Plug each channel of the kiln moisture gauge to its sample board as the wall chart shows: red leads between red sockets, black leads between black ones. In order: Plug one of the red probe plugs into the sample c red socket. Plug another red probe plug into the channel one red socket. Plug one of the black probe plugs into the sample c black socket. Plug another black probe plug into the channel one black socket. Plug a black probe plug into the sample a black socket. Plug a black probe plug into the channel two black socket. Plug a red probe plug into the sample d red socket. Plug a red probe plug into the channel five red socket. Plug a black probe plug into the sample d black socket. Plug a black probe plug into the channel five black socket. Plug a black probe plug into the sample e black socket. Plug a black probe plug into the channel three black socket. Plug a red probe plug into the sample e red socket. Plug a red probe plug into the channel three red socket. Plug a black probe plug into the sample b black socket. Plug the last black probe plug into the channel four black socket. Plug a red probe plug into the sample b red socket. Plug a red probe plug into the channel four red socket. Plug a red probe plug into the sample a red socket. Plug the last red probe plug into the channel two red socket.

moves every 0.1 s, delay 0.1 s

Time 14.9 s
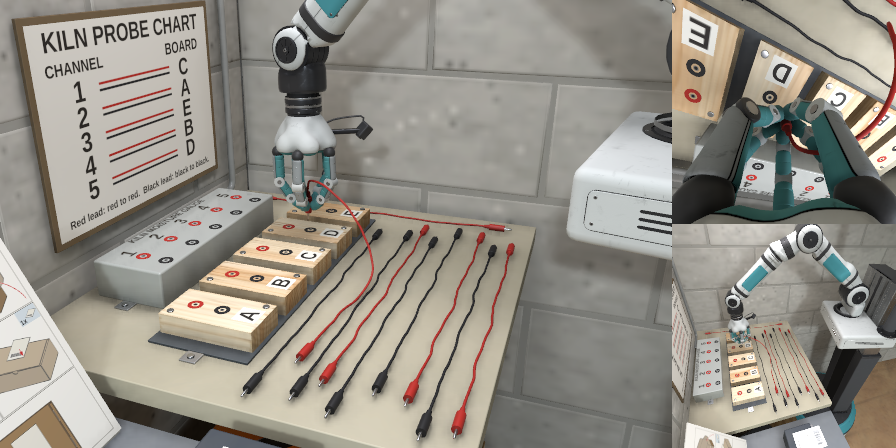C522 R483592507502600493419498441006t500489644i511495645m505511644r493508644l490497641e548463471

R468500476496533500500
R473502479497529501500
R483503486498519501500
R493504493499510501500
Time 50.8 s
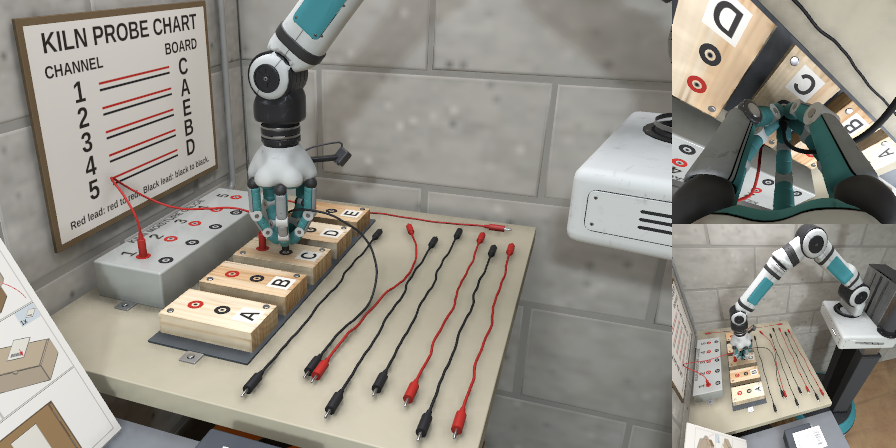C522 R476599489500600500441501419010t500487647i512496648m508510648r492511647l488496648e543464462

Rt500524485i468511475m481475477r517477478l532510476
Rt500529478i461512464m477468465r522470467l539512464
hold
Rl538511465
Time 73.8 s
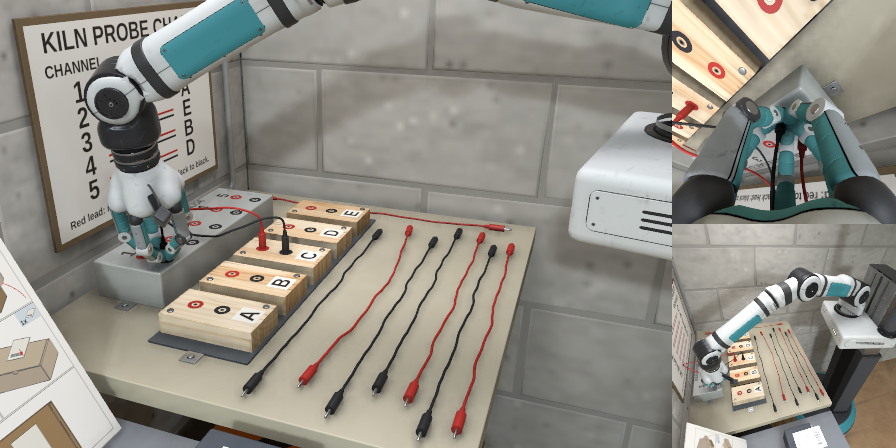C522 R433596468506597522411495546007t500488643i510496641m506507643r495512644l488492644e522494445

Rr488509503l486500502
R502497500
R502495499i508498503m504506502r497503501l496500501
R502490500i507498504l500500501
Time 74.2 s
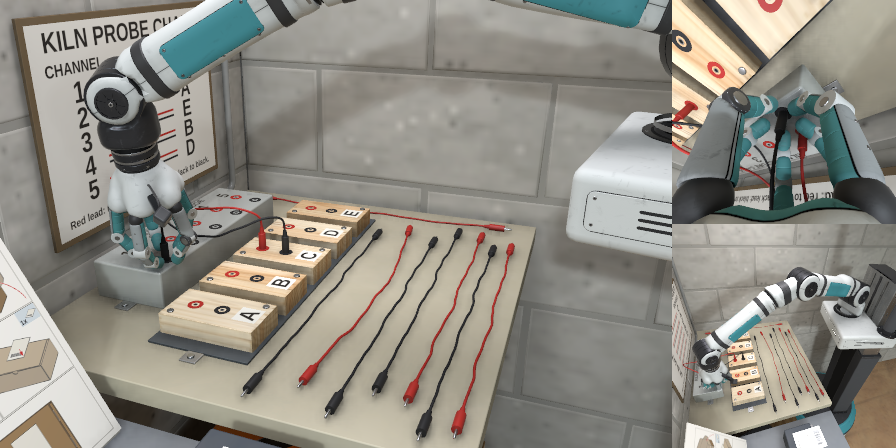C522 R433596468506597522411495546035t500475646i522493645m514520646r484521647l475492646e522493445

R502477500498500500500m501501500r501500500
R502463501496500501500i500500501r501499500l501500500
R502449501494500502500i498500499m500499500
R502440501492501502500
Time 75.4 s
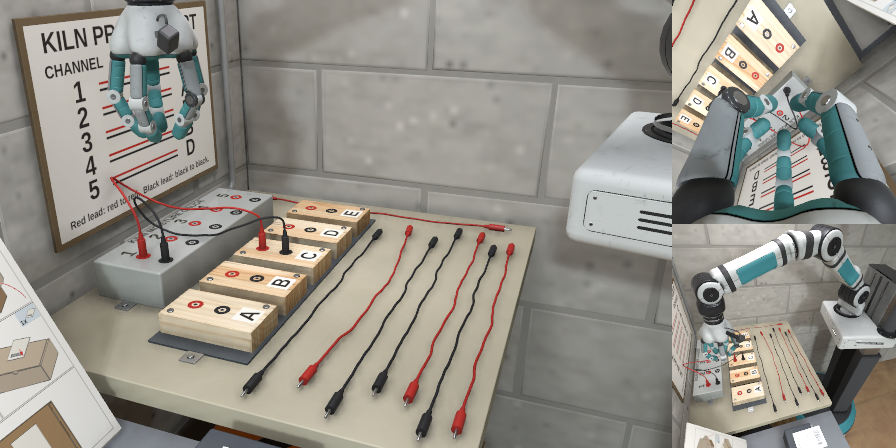C522 R445547451500600500415500553035t500475646i524492647m515520646r485520646l476492647e543457442

R538511450499506499500
R536517453500506500500
R534526457500505500500
R531535461499505500500
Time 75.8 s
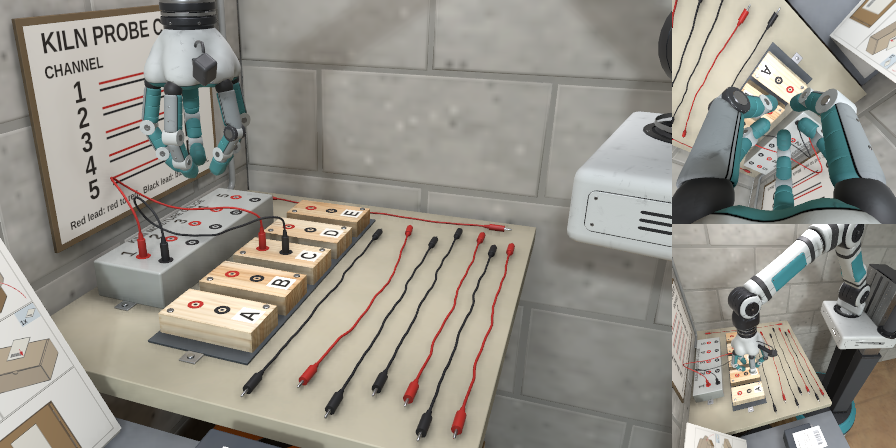C522 R458553432500600500419500559035t500475646i524492647m515520646r485520646l476492647e551450436

R525544468499504500500
R519551476500503500500
R514557484
R510559489499501500500
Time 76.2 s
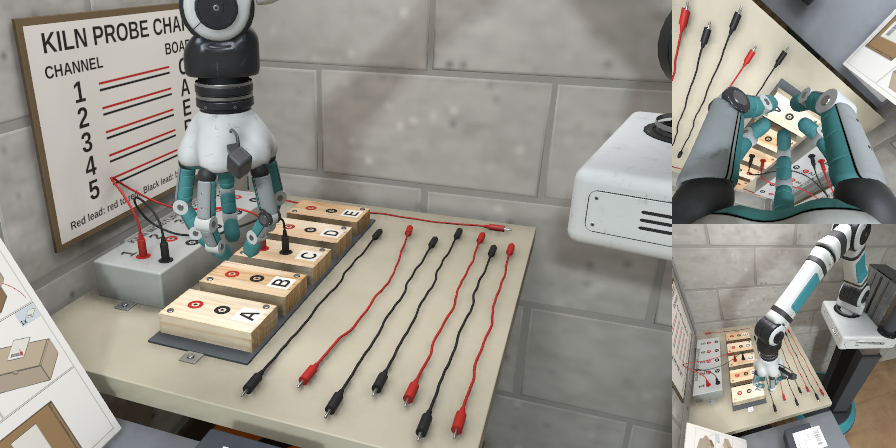C522 R468577419500600500423500563034t500475646i524492647m515520646r485520646l476492647e549452429

R507555493
R505547496
R503533498
R502518499
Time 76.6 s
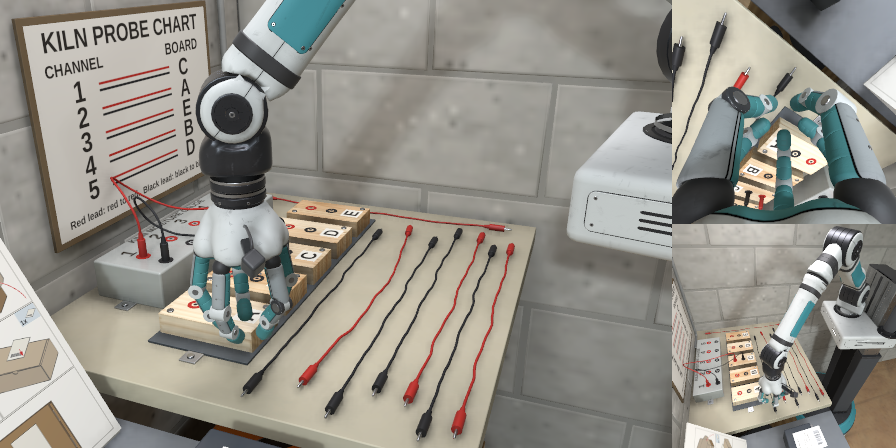C522 R470597416501600500423501564034t500475646i524492647m515520646r485520646l476492647e541460427

R502507500
R502501500
hold
hold
R502503498
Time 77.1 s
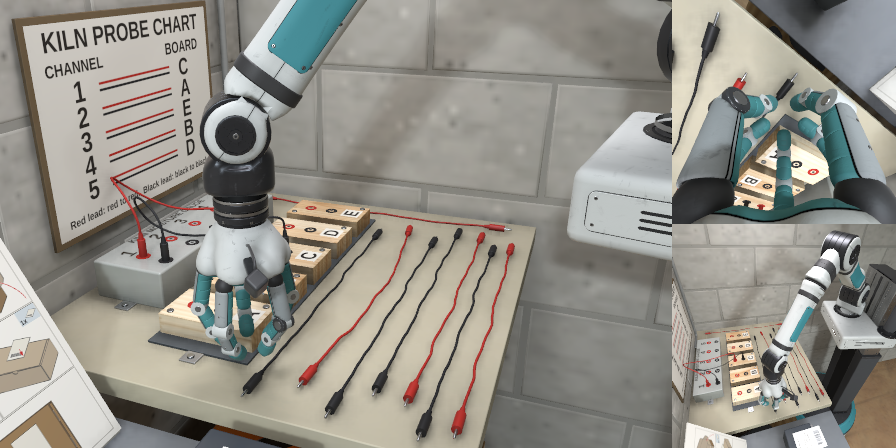C522 R470600416500600499423500564034t500475646i524492647m515520646r485520646l476492647e539463426

R502509496
R502514493
R502515492
R503514494
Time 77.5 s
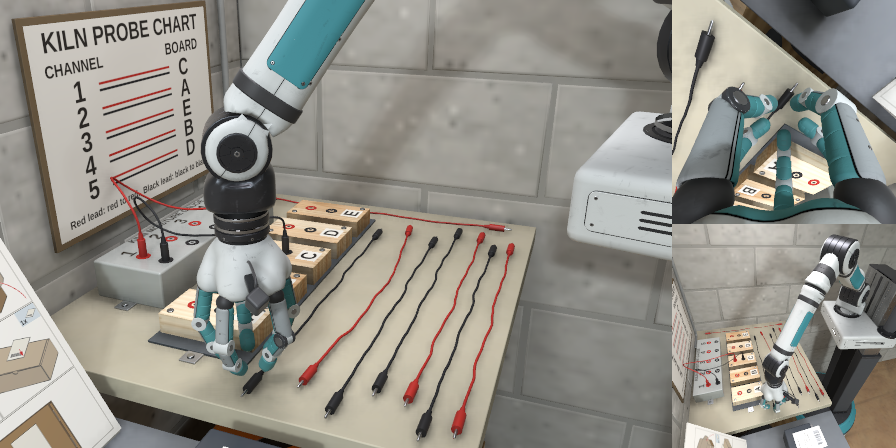C522 R471606413500600500423501564034t500475646i524492647m515520646r485520646l476492647e536466425

R503512496
R502510498
R501508500
R501506501
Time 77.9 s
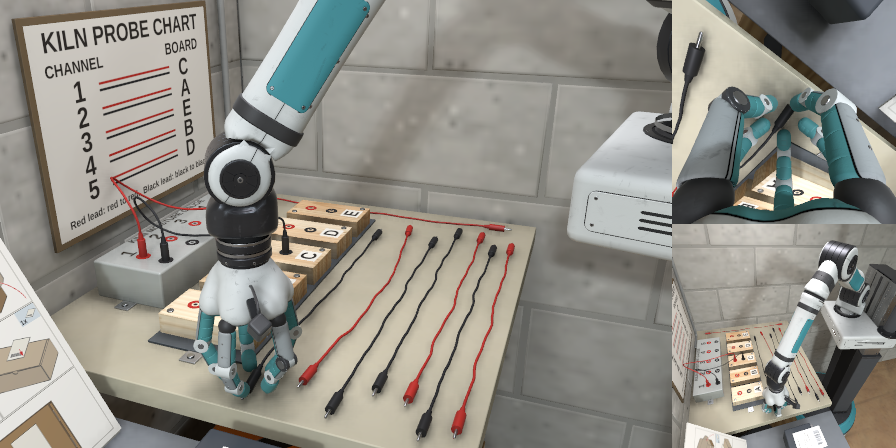C522 R471611412500600499423500564034t500475646i523492646m515520646r485520646l476492647e534469424

R502507501
hold
Rt500501500m499499500r501499500l502500500
R504506502499500500500t500505500i499502502m497496500r503496500l505501500
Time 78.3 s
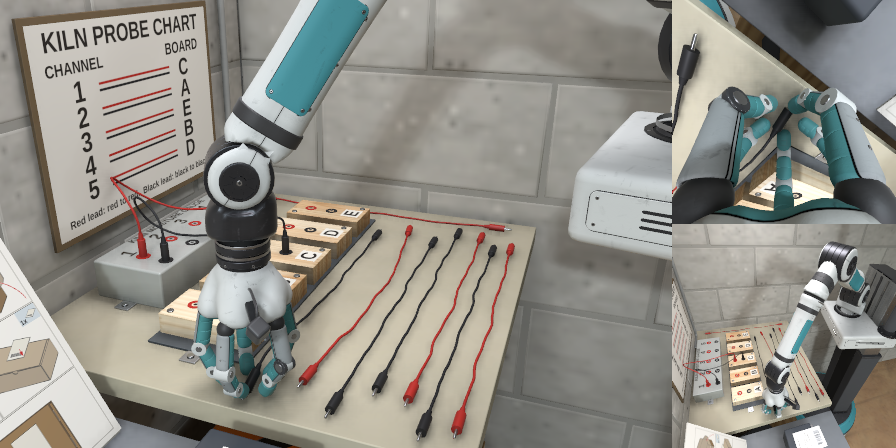C522 R470611412499600499423500564034t500475646i521492644m515520646r485520646l476492647e534469424

R504506502497500501500t500508500i496503502m495493500r505493500l508502500
R504506503496500501500t500510500i494503502m494492500r506491500l510503500
R504507504496500501500t500505500i493503502m497496500r503496500l505502500
R504508503496500501500t500505500i495503501m496496500r500500499l499500499
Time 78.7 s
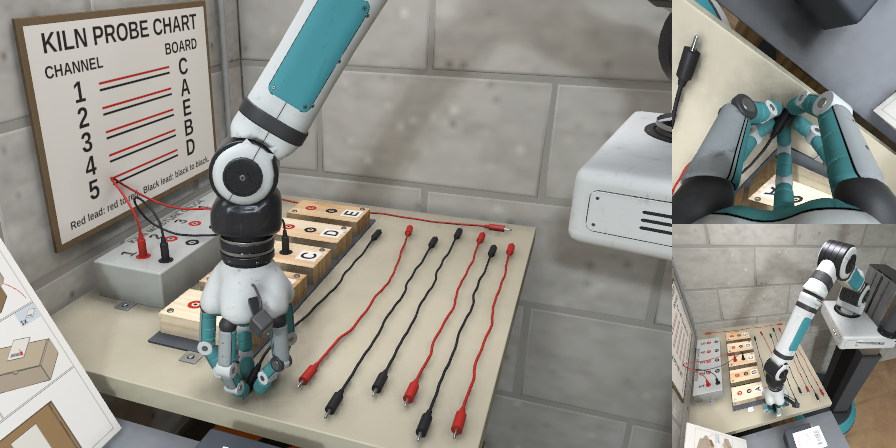C522 R470611412497600493423502564019t500484647i520492646m510514647r489515648l482493648e534469425

R503509502496500500500t500502498i496502497m497497497r504494496l506503496
Rt500506495i490504493m493491493r508488492l514505492
Rt500511492i483507489m490486488r513482488l521508488
R504507502501500500500t500512492i479508487m490486488r512481486l521509486
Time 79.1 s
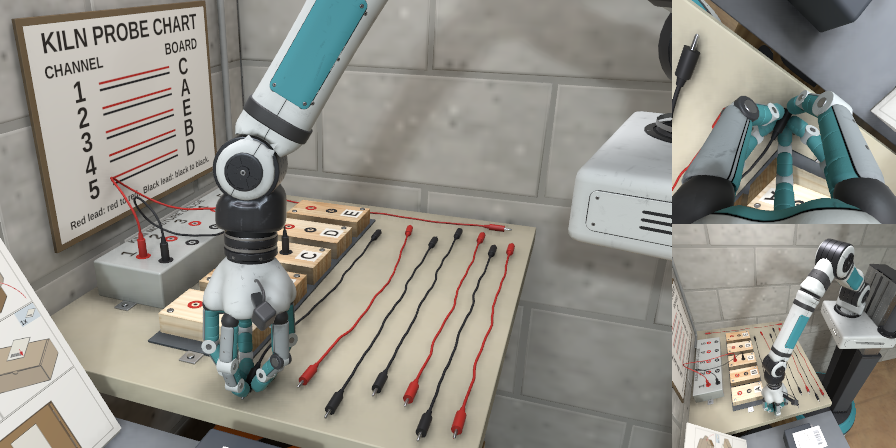C522 R470612412495599487423505563009t500487644i519493645m506509643r493513645l487493645e534468427

Rl519509487
Rt500511494i481507490m491487490r510483488
Rl518509488
hold
hold
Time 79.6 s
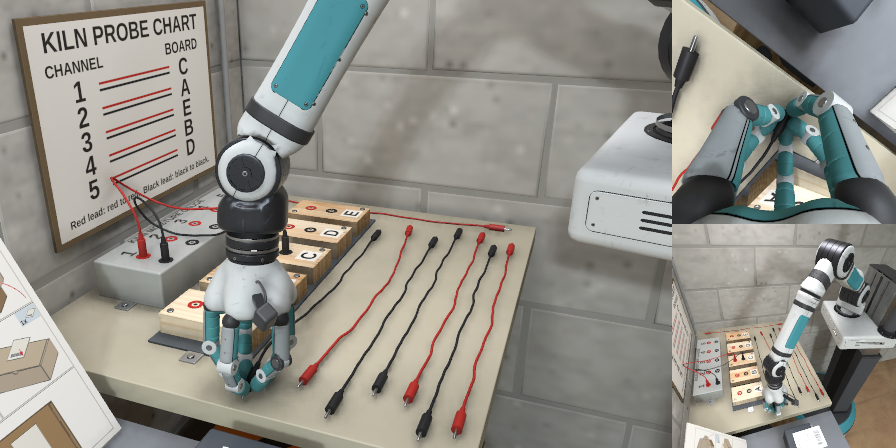C522 R470612412494599487423504563009t500488644i518493644m506509643r494512645l487493645e535468427

R503502502503500498500
R504497502505500498500
R505487499506499497500
R508477495507498497500
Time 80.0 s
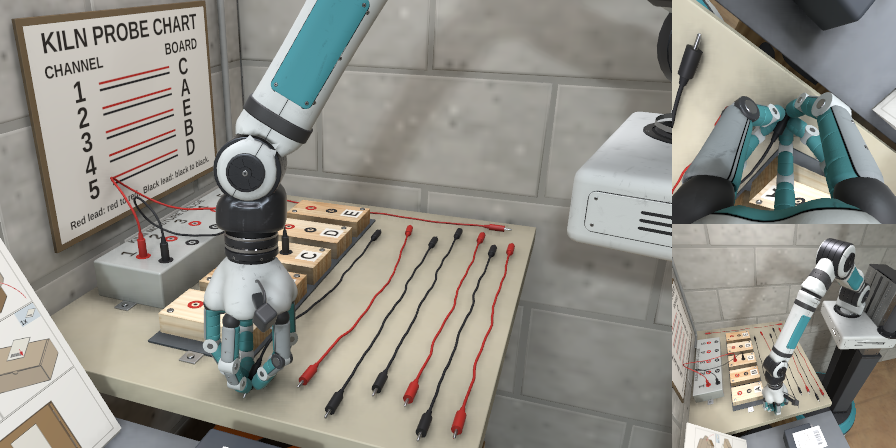C522 R471611412497600491423503563008t500488644i516495644m506509643r494512645l488493645e535468427

R516474488507496498500t500509494i492502496m491489491r507485490l516509489
R525476482506493498500t500506496i497500498m493493494r504488493l511507492
R532485476503490499500
R537494473501488500500t500507496m492493494l511508492
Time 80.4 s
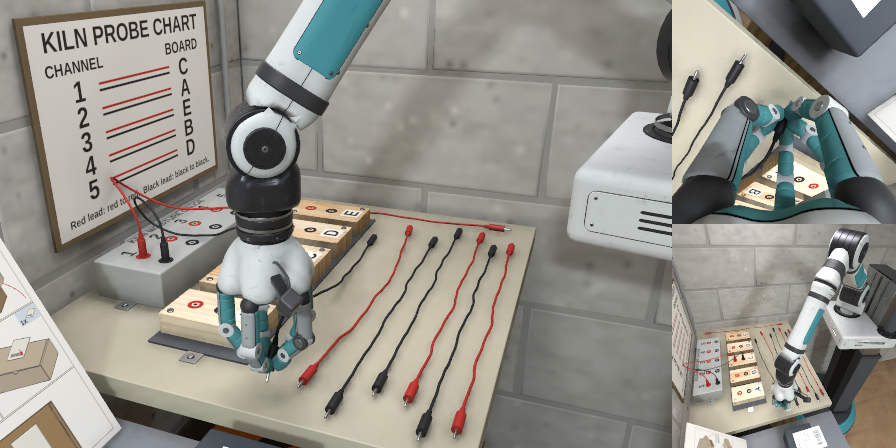C522 R479601406500600499418500557008t500488644i513495643m507508643r495512645l488493645e542460422

R539499472500488500500i496500499
R539499471500488499500
R540499471500488499500
R540499471499487500500i497500499m491493494
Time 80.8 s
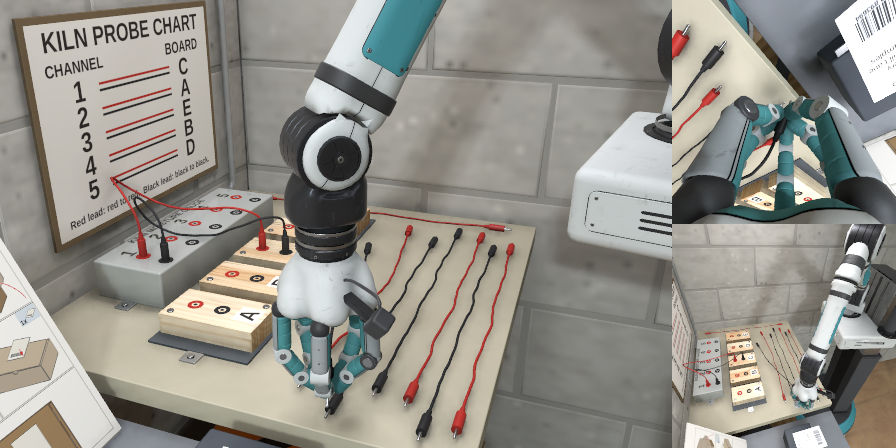C522 R495600393500600500409500541008t500488644i513495643m507508643r495512645l488493645e549455415

R539499471499487500500m491494494r504487493
R538500473500489499500t500509495i495501497m489492492r505485491l514510491
R531500479t500508495i496500498m490493492r504486492l513509491
R521499489499502500500t500507496i497499499m491494494r504487493l512509492
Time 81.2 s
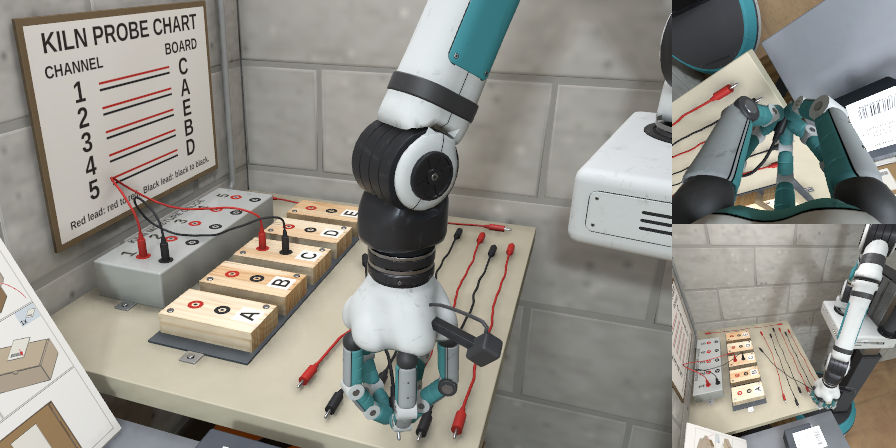C522 R513600380500600500403500524008t500488644i513495643m506508643r494512645l488493645e558450407

R503499507499515500500i498499499r504487492
R488499522500528500500
R480500530500534499500l512510491
R479500531500535500500t499509495i496500499m489492492r505485491l514510490
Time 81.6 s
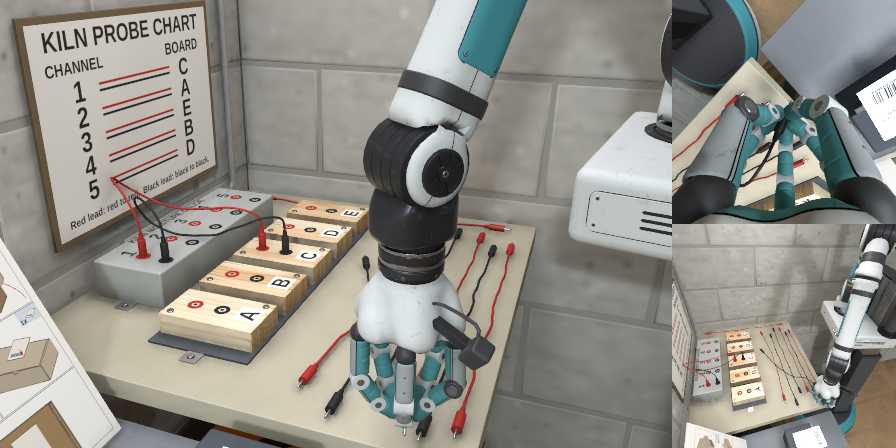C522 R510600387500600500418501557008t500488644i513495643m506509643r494512645l488493645e557450411

R479500531500535500500t499511493i494500497m488491490r507483489l516511488
R479499531500535500500t499512492i492501495m487489488r508481487l518512486
R479500531500535500500t499512492i492501495
R479500531501535501500i493500496m487489489
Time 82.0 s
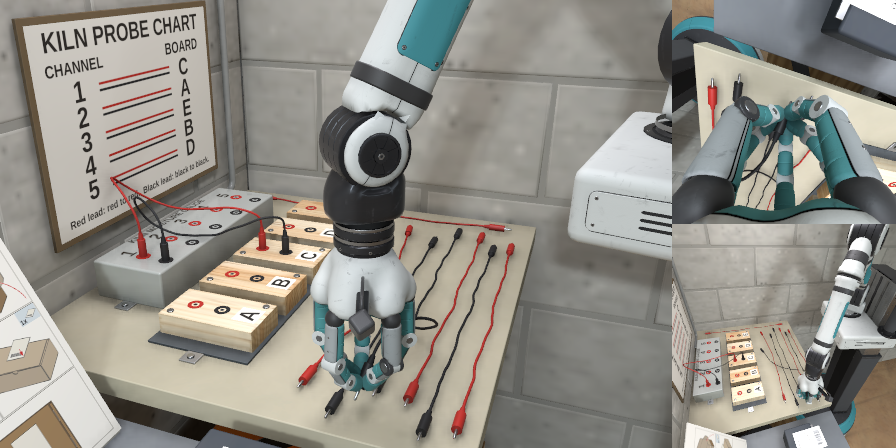C522 R500601400501600499458501591007t500488644i513495643m506508643r494512645l488494645e552452418

R479499531501535501500t499511493m487490489
R479499531500535500500
R479500531500535500500
R479500530501535500500
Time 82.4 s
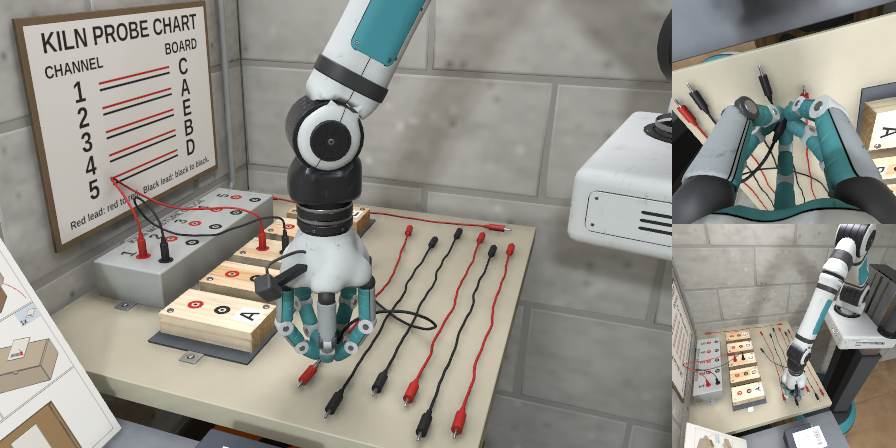C522 R492601412500600499505501600007t500488644i513495643m506508643r494512645l488494645e549453423

R479499530501535501500t499511493i494500497l518513486
R480499530501534501500
R480502526500527500500
R480504520500519500500
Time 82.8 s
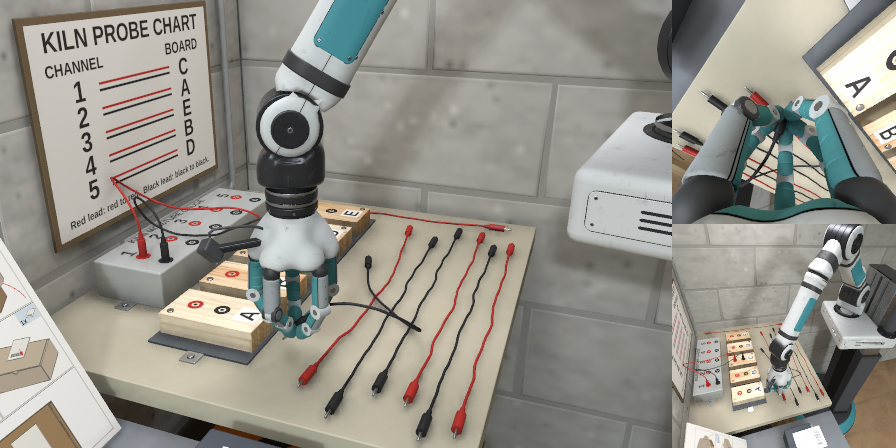C522 R482601425500600500553500585007t500488644i513495643m506508643r494512645l488494645e544456430

R484504512501510500500
R488502507t499507496i501497501m490495494r504486492l512510491
R490499504500500501500t499507496
R492497504t499507496r505485491l514511490
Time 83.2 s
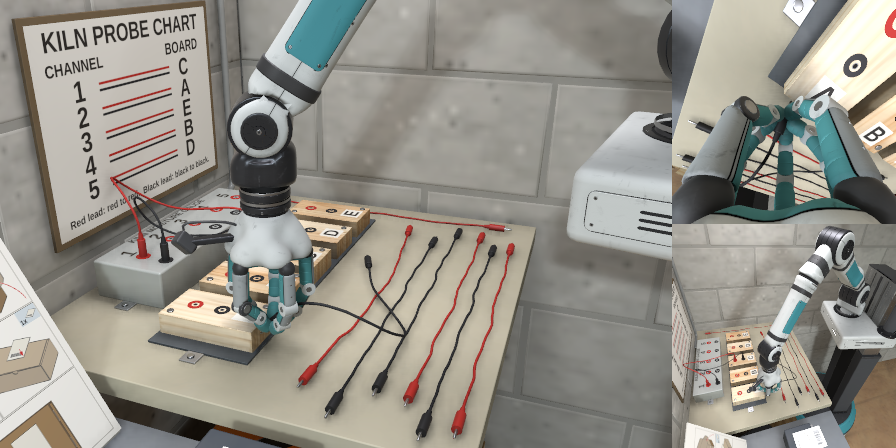C522 R475603430500600500564500577008t500488644i513495643m506509643r494512645l488494645e540461433

R493496504t499507496m489495494
R493495504t499506497i492505495m491495495l514509491
R494496503m492493494r507490493l512505493
R497496502t499506496i492505495m498489494r505494495l507502496
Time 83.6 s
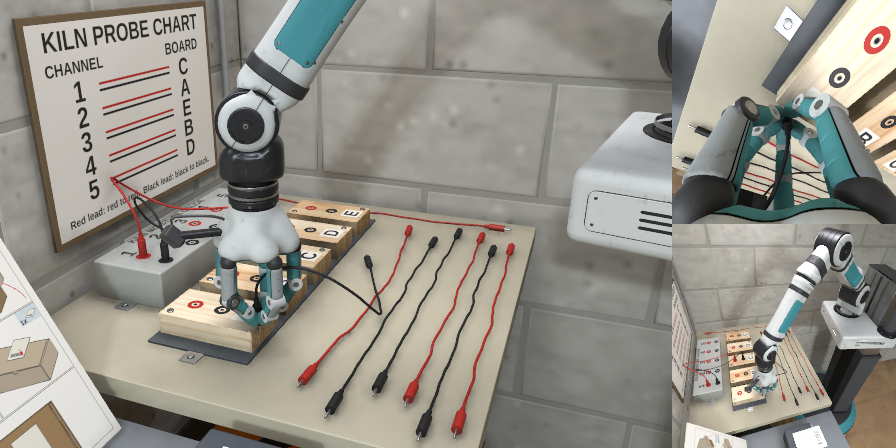C522 R471601432500600500564500577006t500489644i515494644m503512644r494507643l492497642e539462434

R499494501t499507496i492504495
R500489500i489504493m496487493r507492494l509504494
R500479500500499501500t500510494i486506491m493485490r508489491l512505491
R500468501500498501500t500511494i484507490m492483489r510488490l514506490
